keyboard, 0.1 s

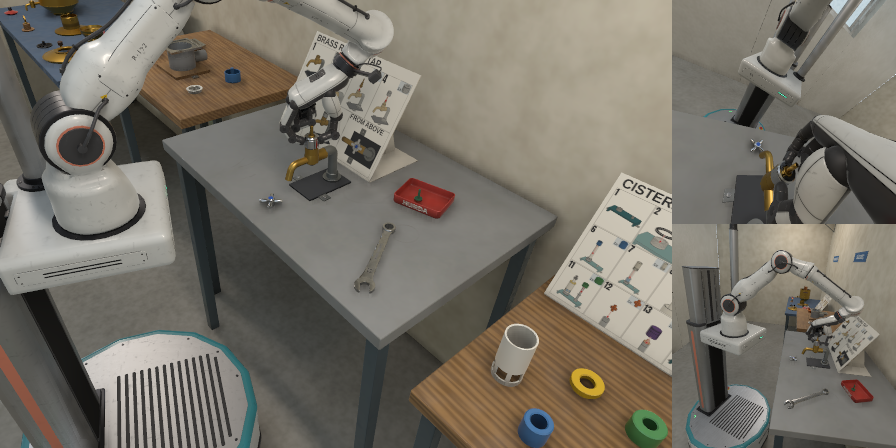R -44 599 1070, -3 100 -3, -98 -4 -20, 18, tips 23 37 155, 25 88 157, 9 64 89, -14 60 80, -31 59 73. Base. Camera 1570, 2 62 78, 100 -4 0

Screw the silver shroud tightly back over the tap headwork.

> e1 thumb 0 -1 0 index 0 1 0
